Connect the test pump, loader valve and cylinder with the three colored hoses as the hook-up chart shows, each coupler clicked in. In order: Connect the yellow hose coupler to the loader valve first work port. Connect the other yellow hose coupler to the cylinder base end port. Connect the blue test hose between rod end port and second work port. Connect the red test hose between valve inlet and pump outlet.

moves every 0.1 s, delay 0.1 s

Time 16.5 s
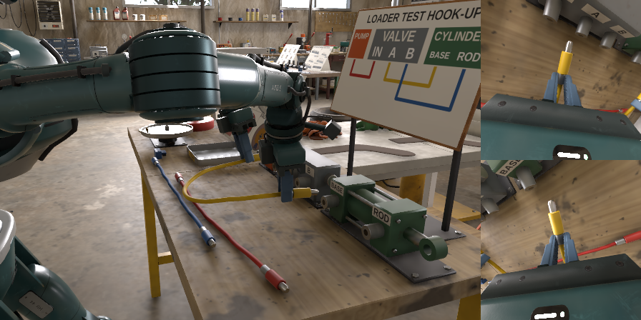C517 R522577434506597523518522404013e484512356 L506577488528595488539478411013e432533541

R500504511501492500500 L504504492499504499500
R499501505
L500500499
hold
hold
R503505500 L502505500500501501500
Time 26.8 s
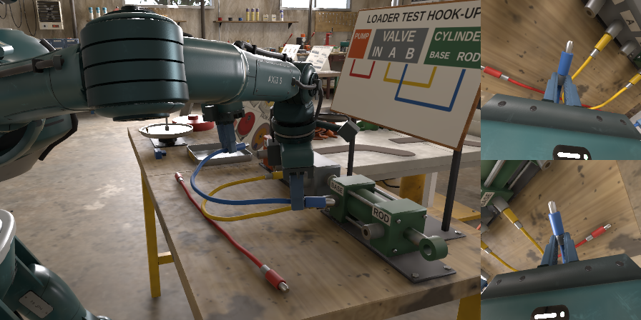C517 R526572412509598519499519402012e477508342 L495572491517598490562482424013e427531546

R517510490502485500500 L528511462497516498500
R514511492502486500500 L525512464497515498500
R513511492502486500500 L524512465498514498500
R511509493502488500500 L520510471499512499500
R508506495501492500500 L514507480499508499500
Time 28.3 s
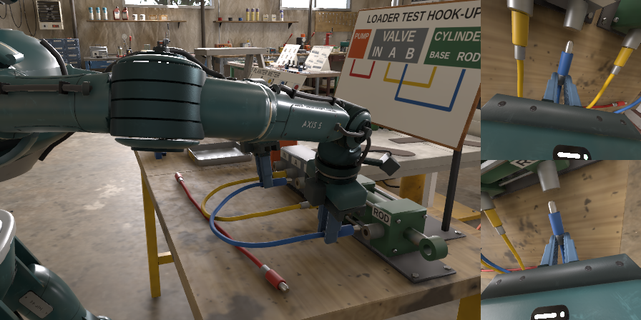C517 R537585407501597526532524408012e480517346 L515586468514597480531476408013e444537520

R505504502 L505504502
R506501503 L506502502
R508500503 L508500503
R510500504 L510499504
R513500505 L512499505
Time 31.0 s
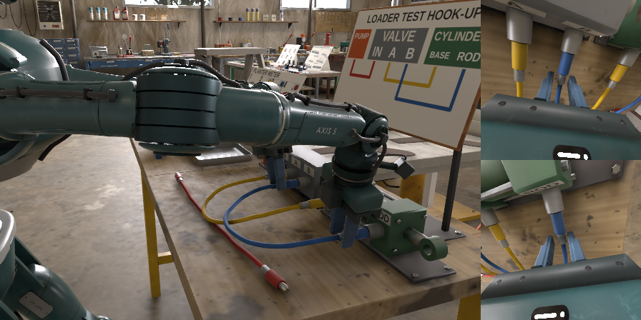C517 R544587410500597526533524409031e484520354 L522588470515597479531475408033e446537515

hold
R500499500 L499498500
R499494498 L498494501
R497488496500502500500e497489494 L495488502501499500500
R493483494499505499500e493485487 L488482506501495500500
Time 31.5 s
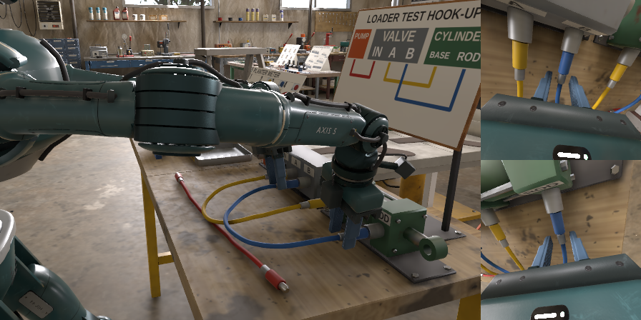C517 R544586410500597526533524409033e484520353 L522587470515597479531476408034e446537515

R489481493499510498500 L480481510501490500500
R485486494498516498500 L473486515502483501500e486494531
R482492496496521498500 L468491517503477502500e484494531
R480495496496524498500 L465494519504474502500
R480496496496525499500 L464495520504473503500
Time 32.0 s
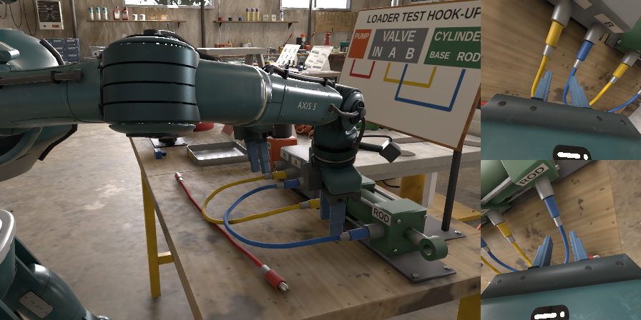C517 R538578406509597521511520403033e479512344 L510579477518597487553479418034e440533529

R479496496496525499500 L463495520503472503500
R480496497495525499500 L464496520503472503500
R479497497495525500500 L463497520503472504500
R479498497495525500500 L464498520502472505500e485496517
R479502496495526500500e500490504 L463502520502472505500
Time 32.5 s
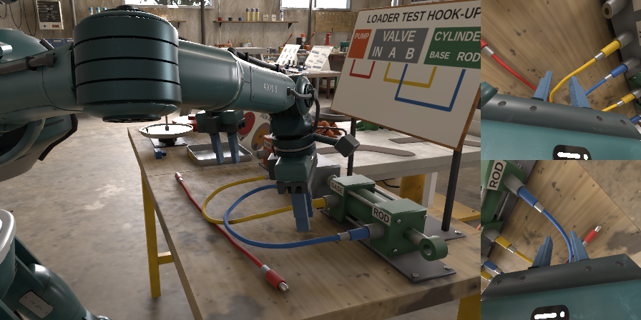C517 R526576405518598506466513407033e476508340 L491576488516599503588487454034e431533542

R479505496495526501500 L463505520502472505500
R479508496495525502500 L463509520501472505500
R479510496495525502500 L463510520501472505500
R480510497496524502500 L465510519501474504500
R482508497497521502500 L469509516500477504500
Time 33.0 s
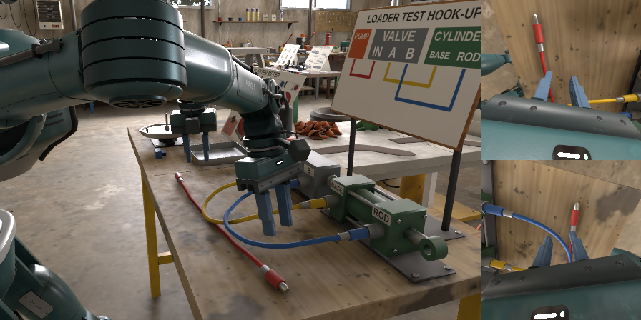C517 R515579403516598489427504432033e477505343 L471579499504599511600495505034e421534551

R487506498497515501500 L477507512500483503500
R492504499498510501500 L486504507500489502500
R496502500 L493502503
hold
hold
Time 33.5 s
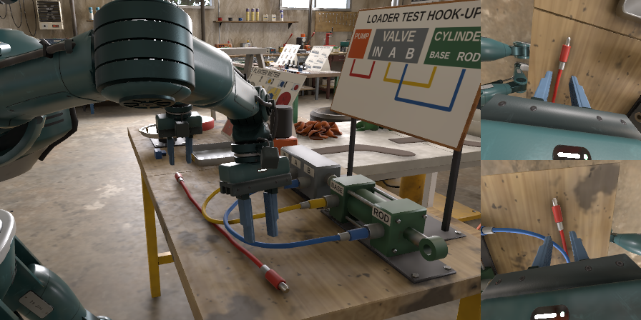C517 R509582402510598482412500453033e478506346 L460582505497599511595500532034e413536556

R501505499500500500491 L500505501500501500491
R502511497500501500500 L500512503
R503519496e502504502 L500520504500501500500
R504525495500501500500 L500526504500502500500
R503526495 L500527504
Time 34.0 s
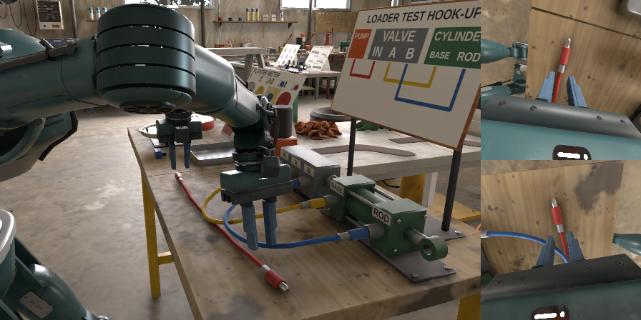C517 R509587401510598482411500454024e479507346 L460587506497599511595500531025e411538556

R502523495e502515498 L500524503
R501516497e501514497 L499516502
R501509498e500510497 L499509501
hold
hold
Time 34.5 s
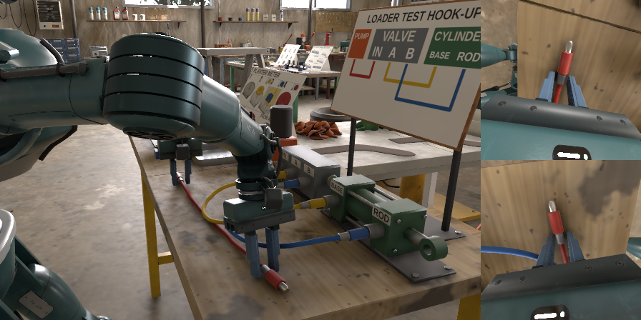C517 R511597399510598481411500454024e480513346 L460598507497599511596500529025e409543556

R500500500 L500500500
hold
R500500500500500500475 L500500500500500500475
hold
hold
hold
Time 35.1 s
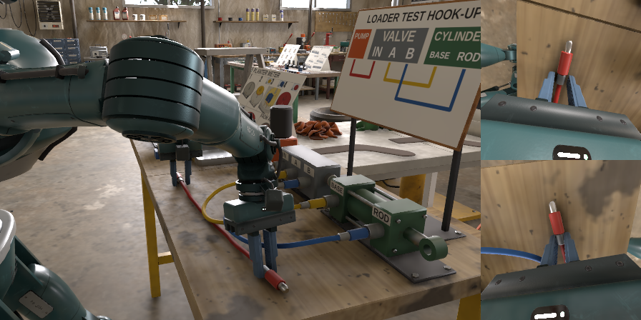C517 R511597399510598481411500454013e480514345 L460598507497599511596500529025e409543556

hold
hold
hold
hold
hold
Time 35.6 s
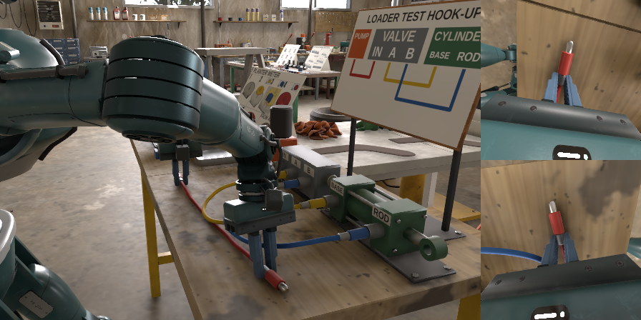C517 R511597399510598481411500454013e480514345 L460598507497599511596500529013e409543556

R498496500500499500500 L498496500500501500500
R495491499500497499500 L496491498500503499500
R490483498501493498500 L493483496500508498500
R486477497502487497500 L491477494501514497500
R483476498503482496500 L492475494501519495500
R483477502504479496500 L495476496500523495500
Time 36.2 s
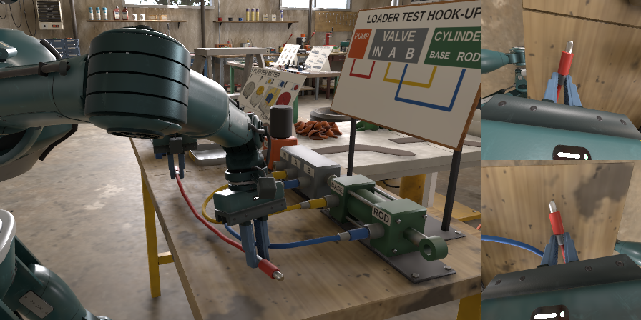C517 R507591398515598484417503444013e476511340 L457592506501599511598497518013e408540558

R485477514504477496500 L499477501500525494500e488485508
R489477526505477496500 L502477506499525494500e483484510
R493476538505477497500e505488510 L505476512499525494500
R495477545505478497500e510485518 L508477516498524494500
R499482551506479498500e514488526 L514482518498522495500
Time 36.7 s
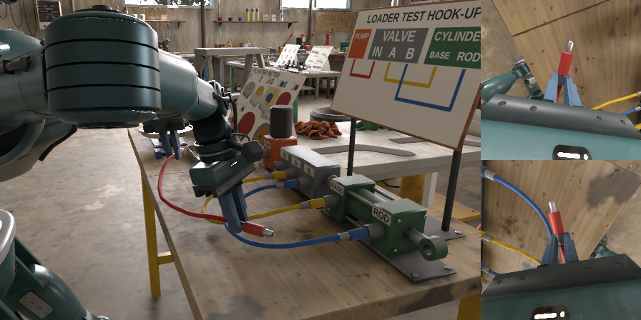C517 R500578408526597501448515416013e473508336 L457579508517598507595485472013e400533562

R502489555506481499500e517493533 L520488519498520496500
R506495559505482499500e519496539 L526494519497519496500
R508498561505483499500e518499543 L530498520497518496500
R508499562505484499500e516503544 L532500520497518496500
R508500562506484499500e513505543 L532500519497518496500
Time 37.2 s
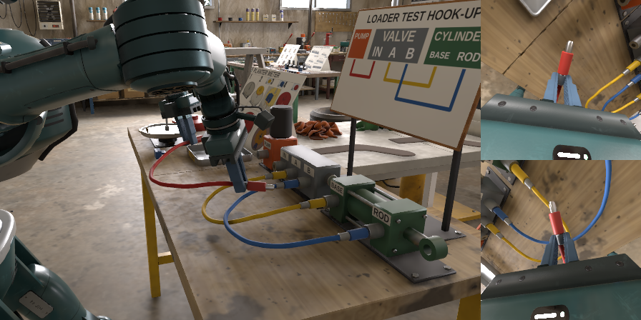C517 R502572439525595519481524405013e482503356 L469573518526596493577476441013e394530565

R507501559506485499500 L528501517497517496500
R505503557505486500500 L525502515498516497500
R501505554504487500500 L521505509498514498500
R498507550504488500500e503512540 L516507504497512498500
R496508548504489500500e500511538 L513508501497512498500
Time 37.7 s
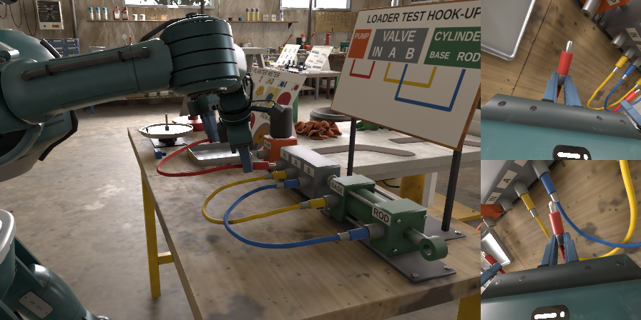C517 R505573470518593533508532406013e488509379 L484574526527594480554468422013e399532563

R496508547504490500500 L512508501498512498500
R496508545503490501500 L512508500498511498500
R496507541503491501500 L511507500497510499500
R496505531503493500500 L507505500498508499500
R498503520502496500500 L505503500499505499500
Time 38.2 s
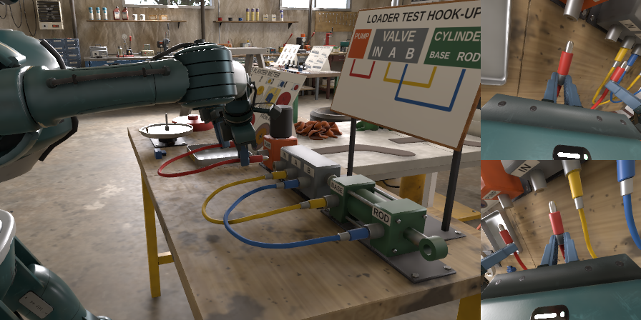C517 R503578496509591540526537411013e487517400 L491578526524592469535462414013e404535560

R499501509501498500500
R500501502
hold
hold
R502505502 L503506501
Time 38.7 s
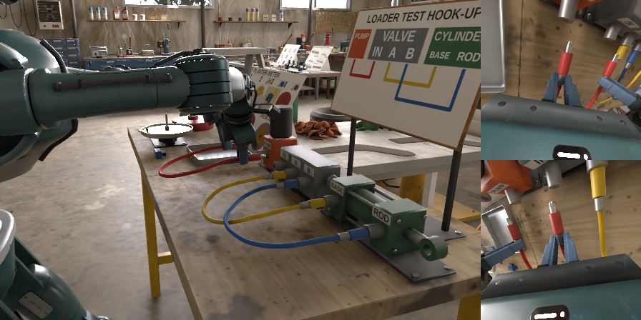C517 R503579501507590542530538413013e486519405 L492579526523592467530461413013e405536560

R504510503 L507512502
R506514504e498506506 L509517503500500499500
R507515504501501499500 L510517503501500498500
R506513503 L507513503
R505508502 L506509502
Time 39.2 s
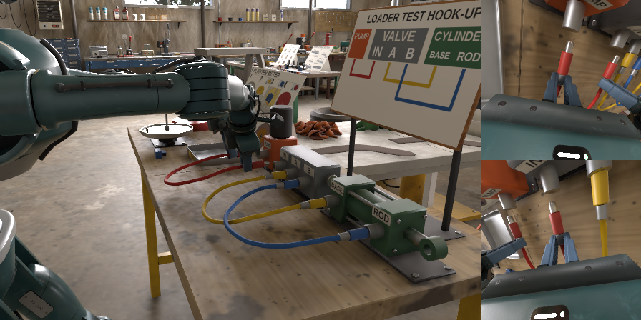C517 R505585503508590543530539413013e485522407 L496586527524591468529461413013e408538558

R505504502 L506504502
R506502502 L506501502
R508500503 L508500503
R510499504 L510500503
R513500505 L513499504
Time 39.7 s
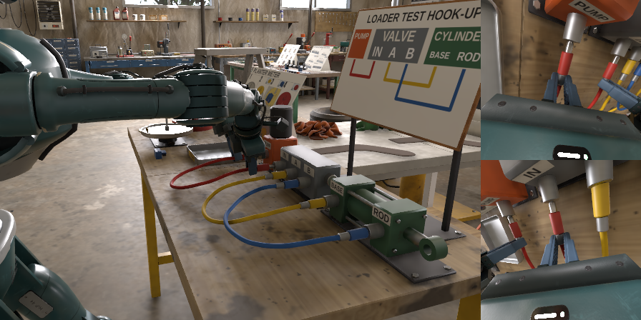C517 R509587504508590543530539413013e484525409 L500588528525591468529461413013e411539556

R516500506 L515500505
R516499506 L515500506
R517499506 L517500507
R518500507 L518501507
hold
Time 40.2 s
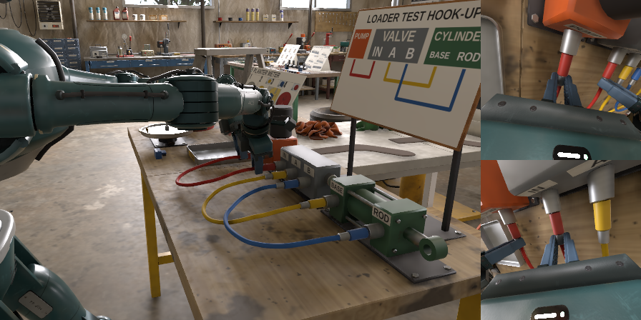C517 R513587505506591541530538412013e481528415 L503588530521592467529462412014e417539552

hold
R513499505 L513501504
R511499504 L511501504
R507499503 L507501502
R503499502 L503501501
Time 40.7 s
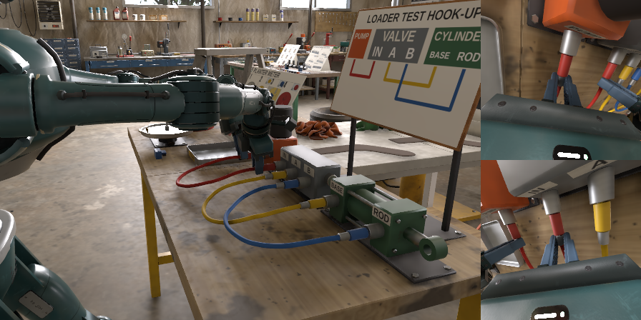C517 R513587505506591541530538412012e482528415 L503588530521592467529462412013e417539552

R500499501 L500501500
R499499500 L499501499
R499499500 L499501499
hold
hold
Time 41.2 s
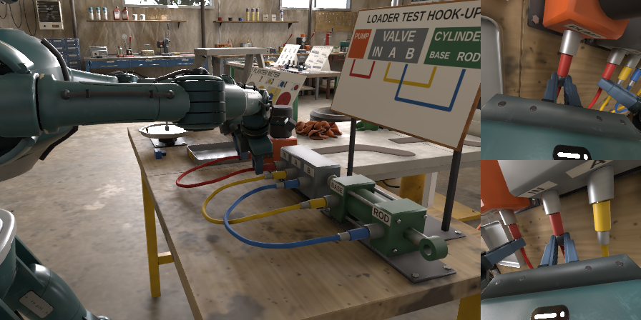C517 R513587505508590543530539413013e483527412 L503588530524592468529462412013e415539554

R498499500500500499521 L498501499500500499521
hold
hold
R501500499
hold
hold
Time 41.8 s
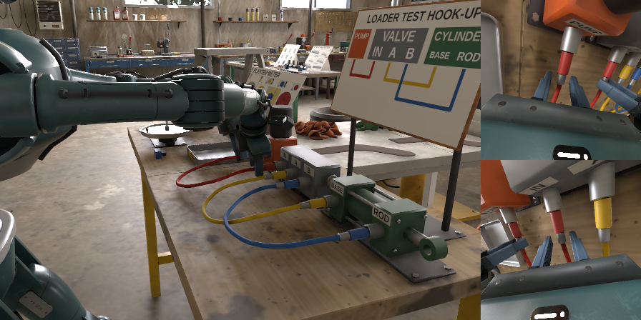C517 R512587505508590543530538413034e483527412 L503588530525591468529461412034e414540554

R499497498e501494497 L499497501
R498493496 L497493502
R494484492 L491484503
R488475486498500500500 L483473504502500501500e487485511
R481465480495500499500 L474463503504500502500
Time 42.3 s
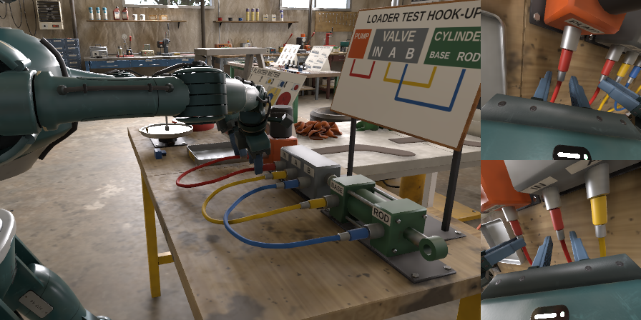C517 R511583503508590543530538413034e484523409 L501585530525591468529461412034e412538556

R474459476493500498500e503463483 L466457501507500503500
R469458475492500497500e499459484 L461456499508500503500
R467458475491500497500e496461488 L459455498509500504500
R471465478491499498500e494469492 L465462498508500504500
R480475485493499498500 L476474499505500503500
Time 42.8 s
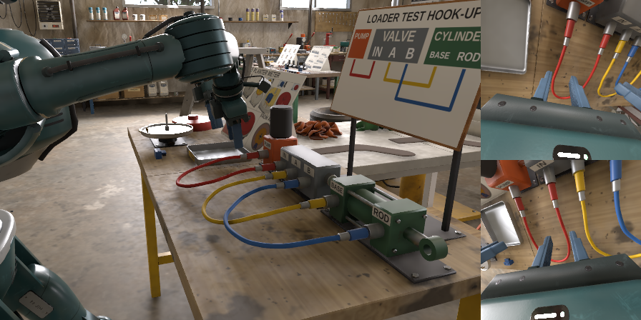C517 R497562491513594531531526409034e485504400 L482562531521596480531475408034e400527563

R489486492496500499500 L486486499503500502500
hold
L500499500
R500501500
L500500500
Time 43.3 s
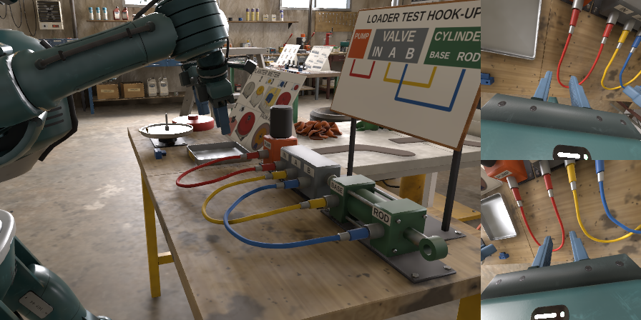C517 R491555487515596526532520407034e483498398 L476555531519597486532481407034e398524564

hold
hold
hold
hold
hold
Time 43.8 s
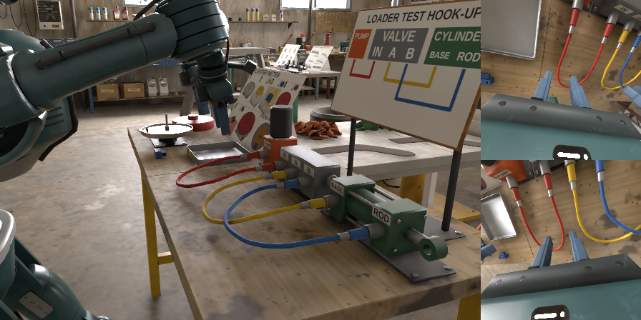C517 R491555487514596525532520407034e483498398 L476555531518597486531481407034e398524564

hold
hold
hold
hold
hold
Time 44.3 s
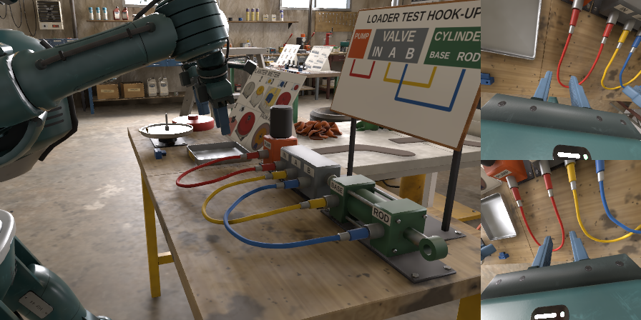C517 R491555487514596525532520407034e483498398 L476555531518597486531481407034e398524564

done
